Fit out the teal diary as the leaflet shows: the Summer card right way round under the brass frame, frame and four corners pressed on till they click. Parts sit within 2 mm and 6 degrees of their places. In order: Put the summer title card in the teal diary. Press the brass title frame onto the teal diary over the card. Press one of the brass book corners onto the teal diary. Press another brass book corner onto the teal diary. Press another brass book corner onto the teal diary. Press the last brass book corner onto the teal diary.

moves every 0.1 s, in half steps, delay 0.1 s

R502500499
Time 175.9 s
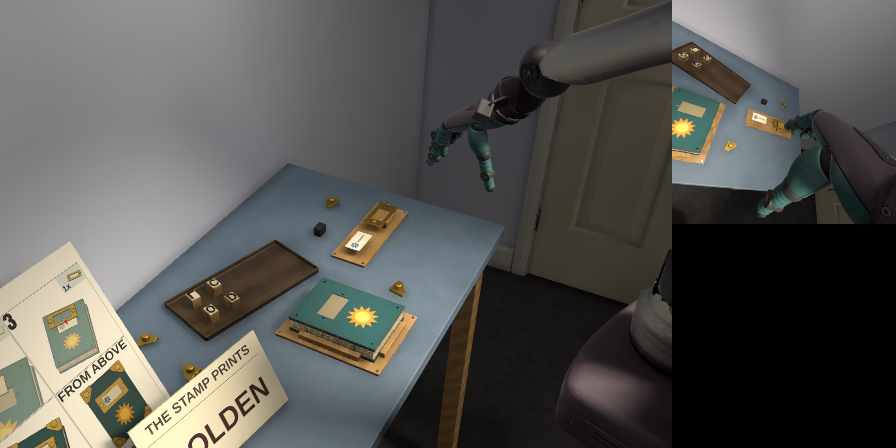C536 R551653500500600500431500573096t515488623i521606624m504606625r487607622l472604602e620554424

B505502500
B517507500
R498500501 B532512500
B541515500
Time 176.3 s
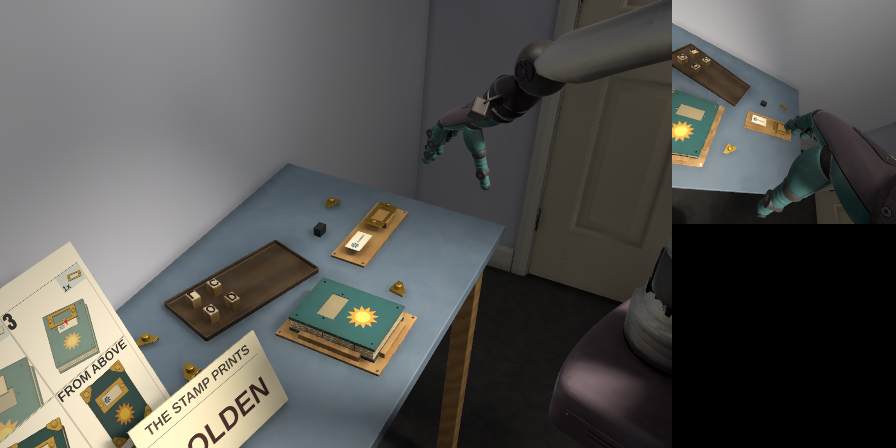C536 R548653501500600500431500573096t515488623i521606624m504606625r487607622l472604602e617554426

B542516501
B535513501
B520508500
hold
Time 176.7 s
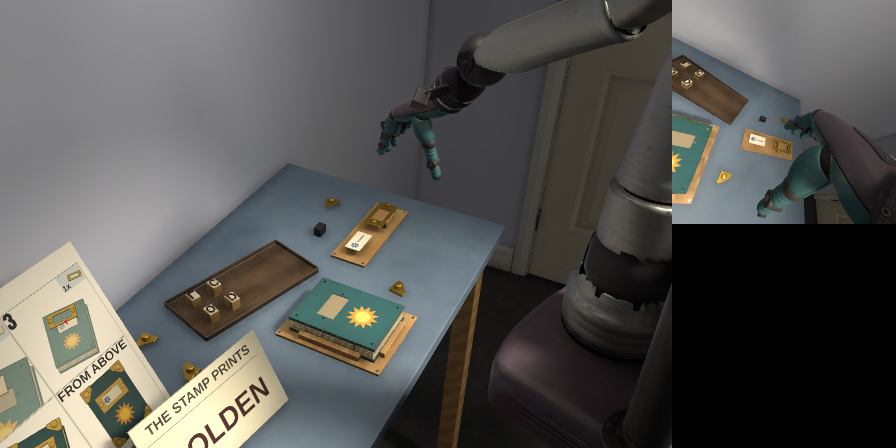C536 R530654510501600500431501572096t515488623i521606624m504606625r487607622l472604602e601554434

hold
hold
hold
hold
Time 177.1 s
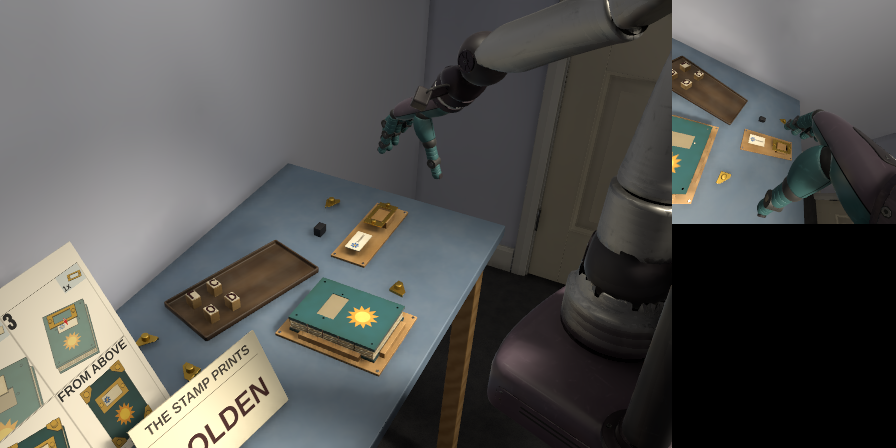C536 R531653509500600500431500572096t515488623i521606624m504606625r487607622l472604602e599554434

hold
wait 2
Rm500499500
Ri498500500m500485500r500492501l500499501
Ri496500500m500453485r500462496l502480507
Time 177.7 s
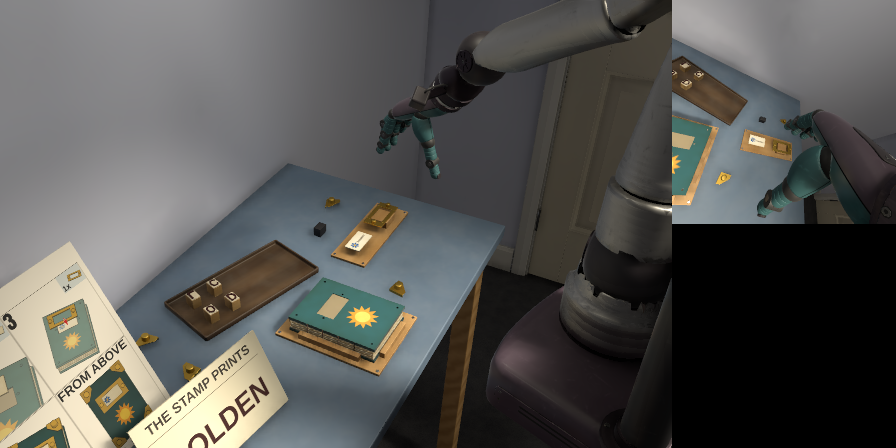C536 R531653509500600500431500572096t515488623i521606624m504606625r487607622l472604602e599554434

Ri495500500m501444465r502437471l505448499
Rm502456453r502445450l507437472
Ri498500500m502481463r502472451l505457452
Rr501494471
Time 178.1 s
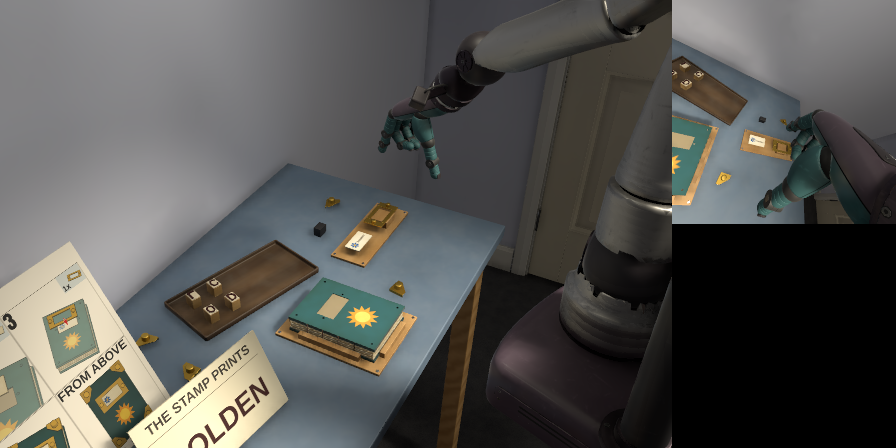C536 R531653509500600500431500572074t515488623i516605624m505549593r489545596l476554602e599554434

Rl500500481
Rr500501497
R497510507500498500500t500511501i499489501r500501499l501500498
R489530516500494500500
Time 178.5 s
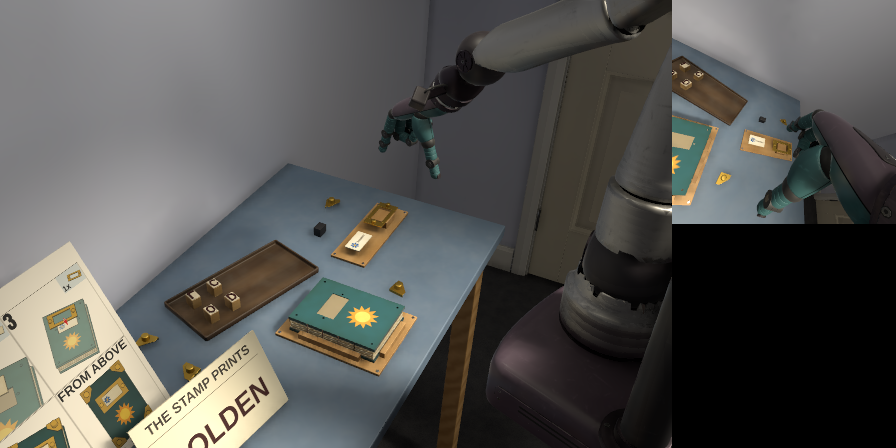C536 R531653509500600500431500572072t515488623i516605624m506543575r490540567l478539562e599554434

R476556531500490500500t500513501i500487501
R466582544500486500500t500510497i500487490
R456604552500482500500t500512490i500487486
R451620558500478500500t501513483i501489483
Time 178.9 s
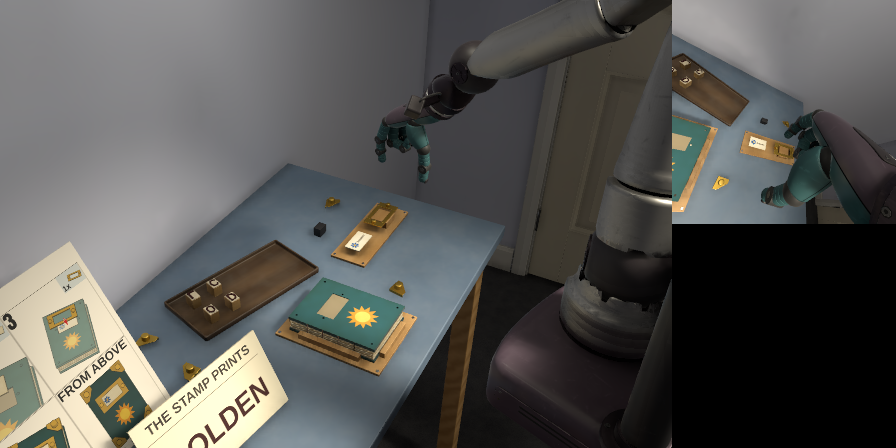C536 R529658512500600500429500570052t515500624i515592625m506543575r490541567l479539560e601556447

R446630562500476500500t501509485i501496492
R446634565502476499500t500504492i501497496
R447632567503476501500t500504497i501497499
R449626563503478501500t500506500i501494497m500500498r500500499l500500499
